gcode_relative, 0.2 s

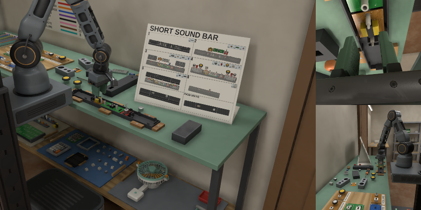R 281 -164 64, 0 16 -99, -100 -2 0, 32. Base. Camera -631 -1153 695, 72 52 -46, 60 -80 4

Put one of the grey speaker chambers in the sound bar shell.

G91 G1 X15.3 Y21.5 Z3.1 A-0.4 B0.0 C-1.1 S56.6
